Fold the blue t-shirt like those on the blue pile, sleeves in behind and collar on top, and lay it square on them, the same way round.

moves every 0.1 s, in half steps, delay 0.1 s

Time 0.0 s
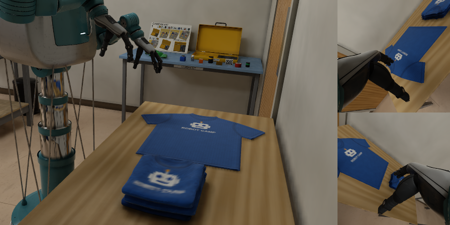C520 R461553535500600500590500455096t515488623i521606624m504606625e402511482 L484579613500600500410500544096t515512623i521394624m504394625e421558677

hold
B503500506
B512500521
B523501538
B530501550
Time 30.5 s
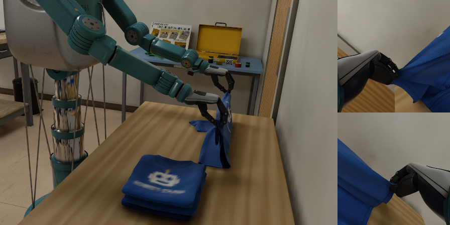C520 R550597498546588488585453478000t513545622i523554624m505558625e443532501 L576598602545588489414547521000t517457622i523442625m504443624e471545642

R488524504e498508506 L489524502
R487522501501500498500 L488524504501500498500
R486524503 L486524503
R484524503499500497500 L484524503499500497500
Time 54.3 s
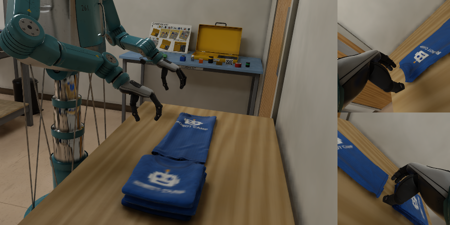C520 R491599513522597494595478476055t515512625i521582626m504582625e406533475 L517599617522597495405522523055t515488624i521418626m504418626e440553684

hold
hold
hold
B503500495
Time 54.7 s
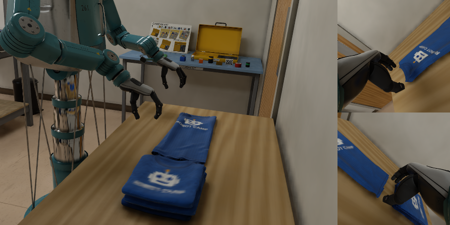C520 R491598514520598495595479476055t515512625i521582626m504582625e406532475 L517598617520598496405521524055t515488624i521418626m504418626e441552685

B511500480
B520499464
B525499456
B523499460
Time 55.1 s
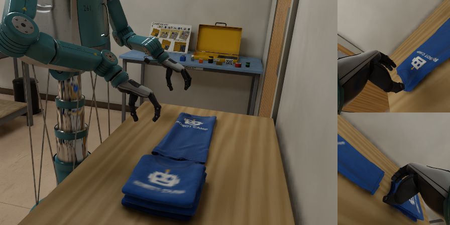C520 R490598505520598494593479469055t515512625i521582626m504582625e404532473 L524598606520598494407521532055t515488624i521418626m504418626e451552681

B514500474
hold
hold
R497498501
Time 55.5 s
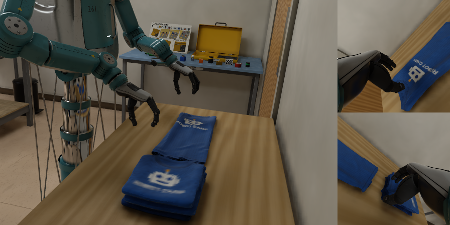C520 R489598498520598493590479463055t515512625i521582626m504582625e400532471 L530598597519598493410521538055t515488624i521418626m504418626e464552674

hold
hold
hold
hold
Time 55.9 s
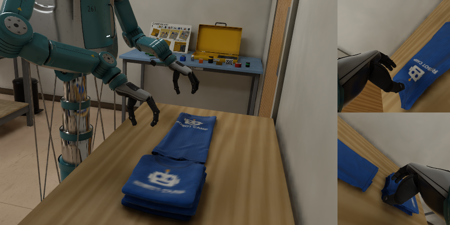C520 R489598498520598493591479463055t515512625i521582626m504582625e400532471 L530598597519598493410521537055t515488624i521418626m504418626e464552675

hold
hold
R500498500e500506496 L500498500e503508503
Re500510494 Le505516504
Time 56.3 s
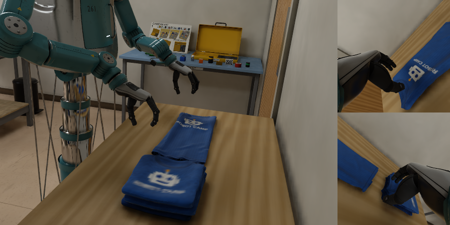C520 R489598498520598493590479463055t515512625i521582626m504582625e400532471 L530598597519598493410521537055t515488624i521418626m504418626e464552675

Re499514491 Le507520505
Re499514491 Le509520505
Re502518490 Le509524503
Re502520488 Le511530504
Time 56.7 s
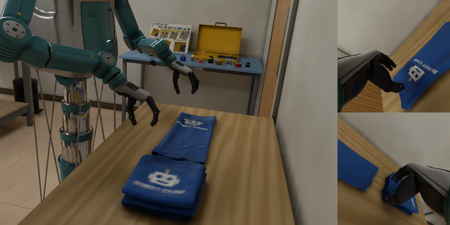C520 R489598498520598493590479463055t515512625i521582626m504582625e400535470 L530598597519598493410521537055t515488624i521418626m504418626e465556676

Re500522487 Le513532505
R500498500e502524488 Le514534503
Re503524486 Le516534502
Re503526486 Le516536502
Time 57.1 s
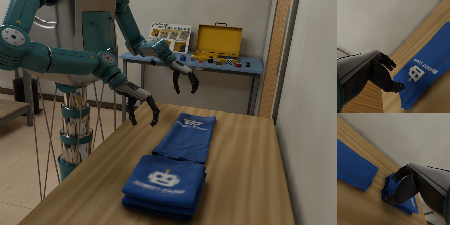C520 R489598498520598493590479463055t515512625i521582626m504582625e400540467 L530598597519598493410521537055t515488624i521418626m504418626e467563676

Re505526487 L500498500e517536500
Re505526487 Le518536498
Re504526489 Le518536498
Re506526489 Le518536498
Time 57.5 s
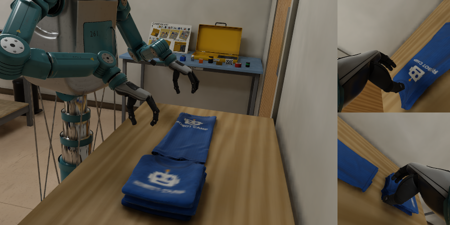C520 R489598498520598493590479463055t515512625i521582626m504582625e401545464 L529598597519598493410521537055t515488624i521418626m504418626e471571677

R500502500e506526489 Le520536497
Re509526488 L500502500e521536495
Re508526490 Le522536493
Re507522492 Le517530494
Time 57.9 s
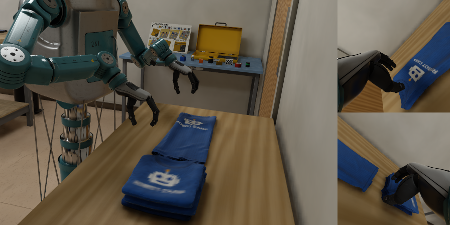C520 R489598498520598493590479463055t515512625i521582626m504582625e402551462 L529598597519598493410521537055t515488624i521418626m504418626e475578676

Re505516493 Le515524495
R500502500e504512495 Le512518496
Re503510497 L500502500
hold
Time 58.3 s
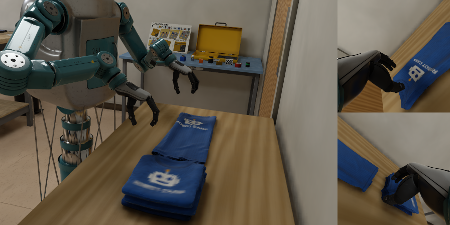C520 R489598498520598493591479463055t515512625i521582626m504582625e403555460 L529598597520598493410521537055t515488624i521418626m504418626e478584675

hold
hold
hold
R501502503500498500500 L501502496500502500500
R504502506500496500500 L504502495500504500500
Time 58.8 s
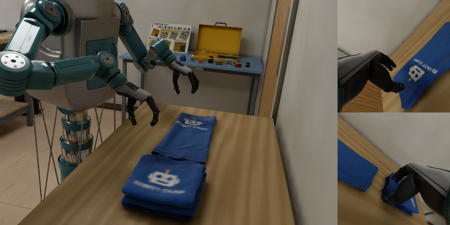C520 R489598498520598493591479463055t515512625i521582626m504582625e403555460 L529598597519598493410521537055t515488624i521418626m504418626e479584675

R506502513499492502500 L505502493502506501500
R508502518499490502500t500499500i500501500 L505502491502508501500t500501500i500499500m500499500
R511502523499486502500 L507502486502512501500
R514502526497482503500m500501500 L511502483504514501500t500502500
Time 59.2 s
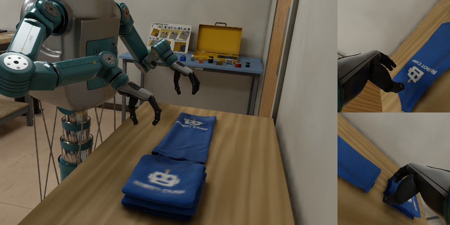C520 R491599501519598493593480469056t515511625i521582626m504582625e405556460 L530599595519598493412520542055t515488624i521418626m504418626e480584674

R516502532497478503500i500501500 L511504481504516501500i500499500
R517504536499476504500t500499500i500501500m500502500 L513504477504518501500i500499500m500498500
R517504540499474504500 L513506475503522503500
R520504544496472505500t500498500i500502500m500502500 L514506473503524503500t500502500i500498500
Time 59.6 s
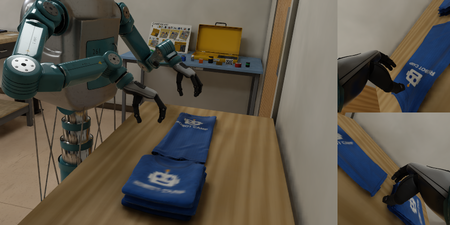C520 R494599508517598495597482485058t515511625i521583626m504583625e409557462 L533599591517598494418518554058t515490624i521417626m504417626e484583673

R523504547496470505500 L516506474506524502500
R523506547496470505500t500498500i500502500 L517506470506526502500i500498500m500499500
R522506549496468505500m500501500 L516506468504526501500
R524506551498466506500t500498500i500501500m500502500 L516506468504528501500t500502500i500498500m500498500
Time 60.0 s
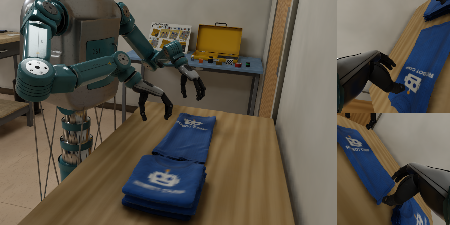C520 R499600518515599495599486508061t515509625i521585626m504585625e417559464 L536601584514599495429514569061t515491624i521415626m504415626e490580670

R526506552498466506500i500501500 L518508468506528502500
R526506552496464505500t500498500i500502500e550494514 L520508469506528502500m500498500
R526506552497464503500m500501500e550492514 L517508466505530504500
R526506552498464506500t500498500m500501500 L517506466505530504500t500502500i500499500m500498500
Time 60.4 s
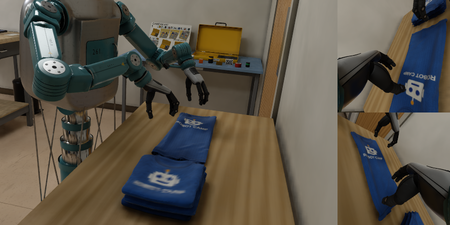C520 R504602530512599496594490534064t515507625i521586626m504587625e427559467 L540602577511599496445509583064t515493625i521414626m504414626e496578665

R524506551498466506500i500501500 L518508468504528501500
R524508551496466505500i500501500m500502500 L518508468504528501500i500498500
R522508549497466503500 L516510470504528501500
R522508544499466504500t500499500i500501500 L516510470504528501500t500501500m500499500
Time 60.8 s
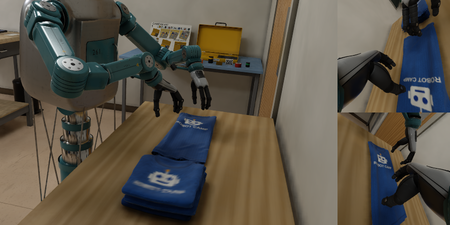C520 R509603541509599496582495557067t515506625i521588626m504588625e438558472 L543604570509600498464505593067t515494625i521412626m504412626e502575658

R521508542499468504500 L515510471504526501500
R519510541497470503500t500499500i500501500 L514508473504524501500i500499500
R517510536497474503500t500499500 L511510476504522500500
R514508531499474504500 L510510478504522500500
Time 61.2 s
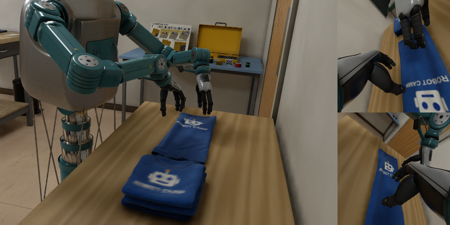C520 R514605550507600496567498575068t515505625i521588626m504589625e447556478 L546606564507600499483502598069t515495625i521411626m504411626e506572650

R512508526499476502500 L510510480502520501500
R511510523499480502500 L508510484502518501500
R510512519499482502500 L506514485500516500500
R509514516500482500500 L507516486500516500500
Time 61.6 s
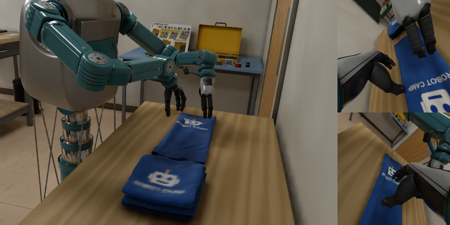C520 R516607555506600496553500585069t515505625i521589626m504589625e453556483 L548609560507600500497500600069t515495625i521411626m504411626e508570644

R507520515498482499500 L505522487501516498500
R505524515498482499500 L505524487501516498500
R506526513500482500500 L505526487500516500500
R506528513500482500500 L506526489500516500500
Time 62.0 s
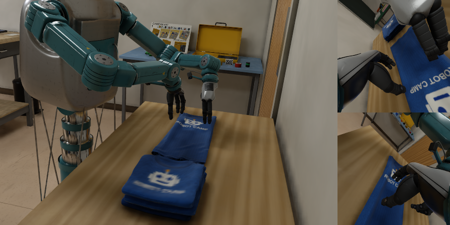C520 R518612559507600496541501591069t515505625i521589626m504589625e456557487 L549613557508600500510500600069t515495625i521411626m504411626e509569639

R504528512500484500500 L504528489501514498500
R504526512501486498500 L503526491499512497500
R505524508501486498500 L503524492498512499500
R504520506501488498500 L503520492500510500500
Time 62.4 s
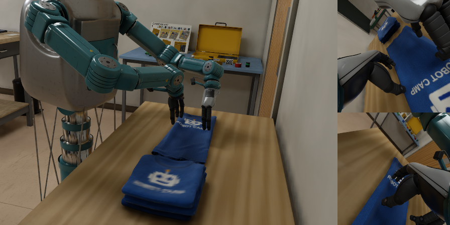C520 R519618561508600497530500595069t515505625i521589626m504589625e458559492 L550619555508600498520500598069t515495625i521411626m504411626e509569634

R502514505 L502514494500506500500
R500510504500496500500 L501508496501504498500
L501504498
hold
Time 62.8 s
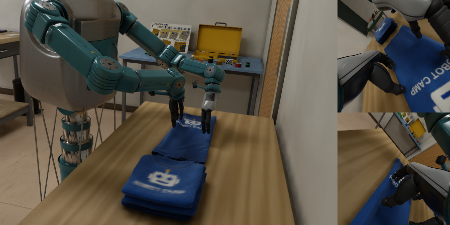C520 R519620562508600498525500597069t515505625i521589626m504589625e458561494 L551622554509600498525500597069t515495625i521411626m504411626e509569630

R501500498
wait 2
R500504500 L499504502
R500508500 L499508502
R498514499e502498501 L499510502
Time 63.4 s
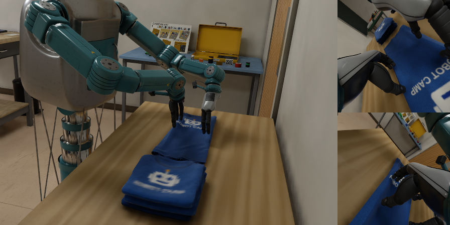C520 R520621562508600498525500597069t515505625i521589626m504589625e458561494 L551622554509600498525500597069t515495625i521411626m504411626e508569630

R498516499 L497512501499500502500
R498518499 L497516501
R497520501 L498516499
R499516502499500497500 L498512499
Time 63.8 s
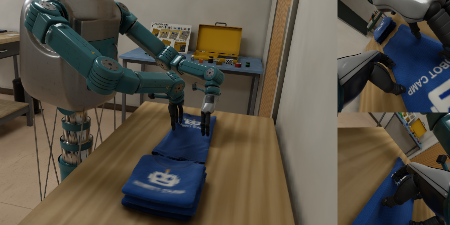C520 R519624562508600498525500597069t515505625i521589626m504589625e458562495 L550625554508600498525500597069t515495625i521411626m504411626e508569630

R500510500 L499508502
R500504500500500500500
R500502500
hold
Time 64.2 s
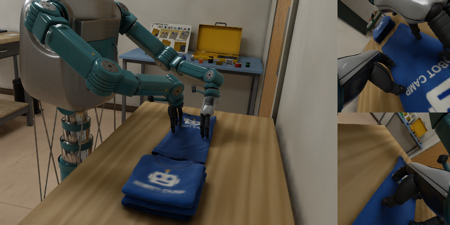C520 R519626562509600497525500597069t515505625i521589626m504589625e458563495 L550627555508600498524500597069t515495625i521411626m504411626e507570629

hold
hold
R500506500 L500506500
R500510500 L500510500
R500512500 L498510499
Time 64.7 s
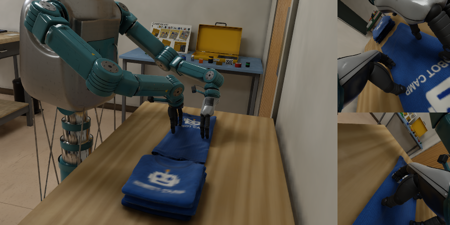C520 R519627562509600498525500597069t515505625i521589626m504589625e458563496 L550628555508600498524500597069t515495625i521411626m504411626e507570629

R500510500 L500510500
R500510500 L500510500
R500508500 L501508498
R501508498
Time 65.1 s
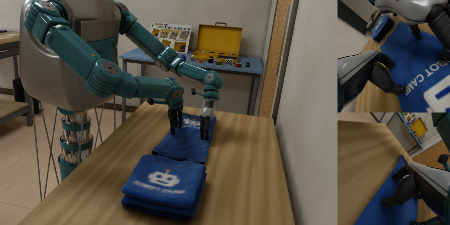C520 R519629562509600498525500597069t515505625i521589626m504589625e457564497 L550629555508600498524500597069t515495625i521411626m504411626e507570628

R501508498 L500506500t501501500
Rm500501500 L500506500500500500500
Lm501499500
Rt500499499 L500508500m501499499
Ri500501499 Li499499499m501498499
hold
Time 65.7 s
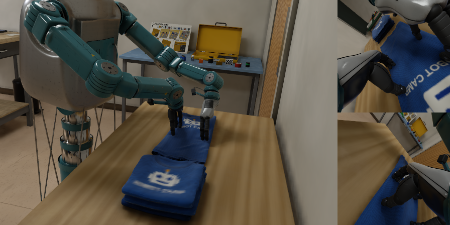C520 R519630562509600498525500597069t515504624i521589626m504589625e457564497 L550630554508600497525501597070t515496624i521411626m504411625e507570628

Rt501500500m500501501
Lm500499500
R501508498i499501501
Lm499499501
Lt501499500i500500501
Rm500502500
Rt500500501 Li501500501
Ri500501500
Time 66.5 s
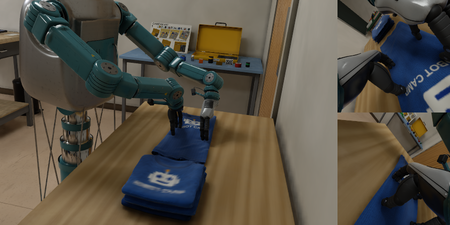C520 R519630562509600498525500597070t515504624i521589626m504589625e457564497 L550630554508600497525501597070t515496624i521411626m504410625e507570628

L502508501
Ri501500500 Lm500500501
Ri501501500m500501500 Li500499500m500501500
R501508498t500506500i500497500m500498500 Lt500498500i500501500m500502500
Rt501516499i500490500m500494499 Lt500494500i500502500
Rt501527497i499483499m500490499 Lt500485500i500507500m500504499
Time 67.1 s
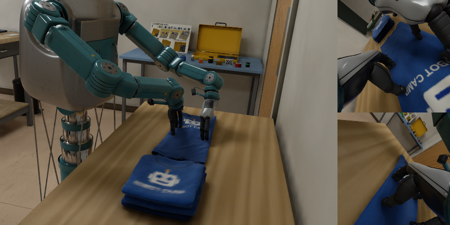C520 R519630562509600498525500597069t515505625i521589626m504589625e457564497 L550630554508600497525501597070t515496624i521411626m504411626e507570628

R500506500t502527497i500482499m500489499 Lt501477498i499513499m500507499
Rt501518497m500492499 Lt501477498i499515499m500509499
Rt500502499i500497499m500498500 Lt501485498i500513499m500509500
R499506497t499486502i500507500m500505501 L499506502t500494499m500508500
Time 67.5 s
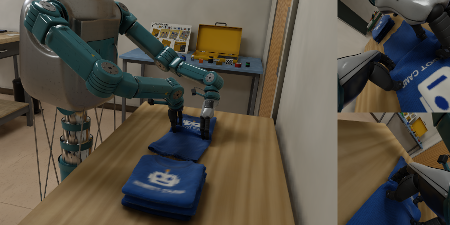C520 R519630562509600498525500597029t516531622i521573625m504577624e458564497 L550630554508600497525501597043t516477623i521420625m504417625e507570628

Rt499478503i500512501m500508502 Lt500500501m500506500
Rt499478502i501513501m500509501 L501508503t500502501m500504500
Rt500482501i501511501m500507501 Lt500503501m500503500
Rt501487499i501508500m500505500
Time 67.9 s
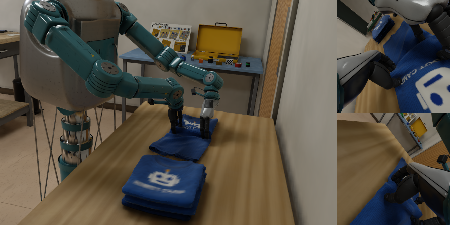C520 R519630562509600498525500597052t515515624i521582625m504583625e457564497 L550630554508600497525501597031t516472623i521427625m504426624e507570628

Rt501491499 L500508504
Rt501500500i500500499m500498500 Lt500503501i500501501
Rt500507501i500497500m500498500 Lt500506501i500498501m500498501
Rt501523499i499487499m500493499 Lt499511501i500493501m500493501
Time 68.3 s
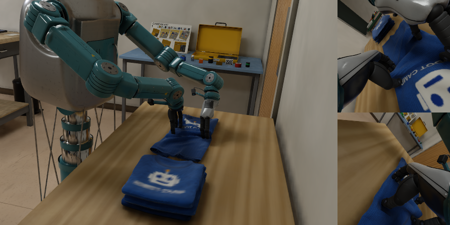C520 R519630562509600498525500597068t515504624i521587625m504587625e457564497 L550630554508600497525501597032t516474624i521427625m504427624e507570628

Rt502537494i499478498m500488498 Lt500514500i500490500m500490500
R501508498t503539491i499475496m500486498 L501510503t500513500i500490500m500491500
Rt502525493m500487498 Lt500511500i500491500m500493500
Rt501506499i500491499m500491500 L499508502t500509500i500493500m500495500
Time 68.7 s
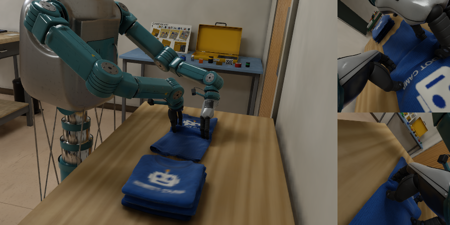C520 R519630562509600498525500597022t516535621i520569624m504575623e458564497 L550630554508600497524501597050t515485624i521421625m504419625e507570628

R499506497t500495503i501497501m500495501 Li501494500
Rt499493503i501499501 Lt501505500i501495500
R499508497t499494503m500497501 Lt501503500
Rt499495502 Lt501498500i500501500m500501500
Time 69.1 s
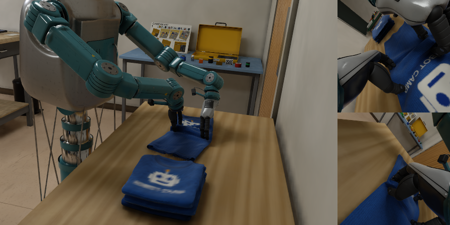C520 R520630562509600498525500597014t516537621i521564624m504568624e457565497 L550630554508600497525501597063t515492624i521415625m504414625e507570628

Rt500492502i500504501m500502501 Lt500493500i500504500
Rt499484502i500512502m500509501 Lt501478498i499514499m500507499
Rt500479502i500517502m500514501 Lt502464493i499523497m500512498
Rt500480501i500517501m500514500 Lt503465492i499524496m500513498
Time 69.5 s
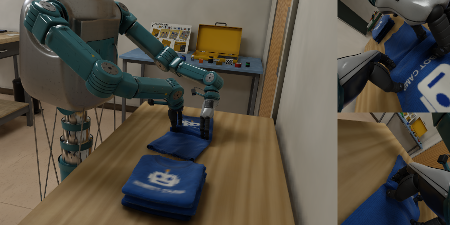C520 R520630562509600498525500597026t515528623i521568625m504571625e457565497 L550630554508600497525501597047t515482624i521421625m504418624e507570628

R499510497t500483500i501514500m500511500 Lt502480495m500511499
Rt501487500i501511500m500508500 Lt500497500i500506499m500507500
R499508497t501490500 L502506501t499506503i501501501m500504501
Lt499508504i501500502
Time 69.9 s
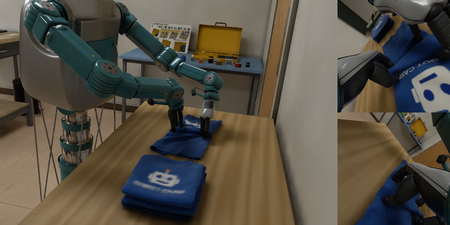C520 R520630562509600498525500597058t515510624i521583625m504584625e457564497 L550630554508600497525501597010t517459620i520437622m504431623e507571628

Rt501497500m500501501 L501508503t499508503i501499502m500501501
Rt501508500i500497500m500499500 L501508503m500501501
Rt501520499i500489500m500495500 Lm500501501
Rt502531496i499482498m500491499 Lt500504501i500498501
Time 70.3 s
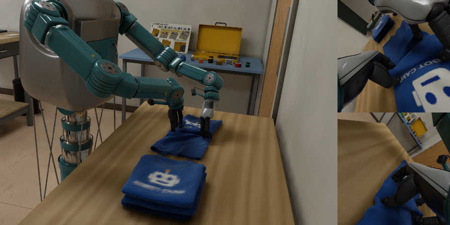C520 R520630562509600498525500597060t515509624i521584625m504584625e457564497 L550630554508600497524501597016t516466622i521438624m504432624e507570628

Rt502530494i499481497m500490498 Li500497501
R499508497t501517497i500487498m500491499 Lt500504501
Rt500503500m500494500 Lt500507502i500494502m500497501
Rt499495502i501498500m500497501 L500508504t500513502i500487502m500492501
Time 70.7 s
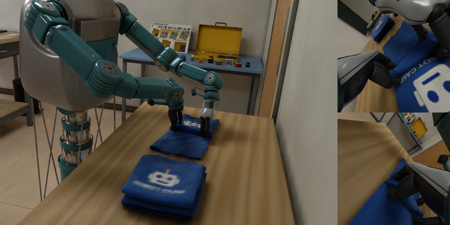C520 R519630562509600498525500597016t516538620i520567623m504572623e457565497 L550630554508600497525501597018t515468623i521438624m504433625e507570628

R499508497t499494502i500499501m500498501 Lt500516501i500483501m500489500
Rt499494502i500501501 Lt500515500i500484501m500489500
Rt500495502m500500501 Lt500512500i500486500m500492500
R500510496t500495502i500502501m500500501 L500508500t500509500i500489500m500495500
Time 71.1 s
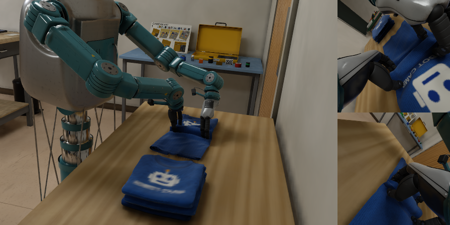C520 R519630563509600498525500597020t515533622i521566624m504570624e457565497 L550630554508600497525501597044t515482624i521425625m504422625e507570628

Lt500507500i501491500m500497500
Rt500496501 Lt501500500i501499500m500501500
R500508496t500493501i500504501m500502500 L499508502t501492500i500503501
Rt500489501i500508501m500505500 Lt501480498i500511500m500506500
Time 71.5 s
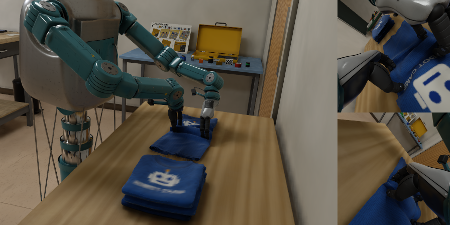C520 R519630563509600498525500597022t515531623i521566624m504570625e457565497 L550630554508600497525501597054t515487624i521419625m504419625e507570628

Rt500486502i500510501m500507501 Lt502469493i499519497m500509498
Rt500487501i501510501m500506501 Lt503469492i500521496m500511498
Rt500489501i501509501m500505501 Lt502483495i500514497
Rt500491500i501507500 Lt500499501i500503500m500504500
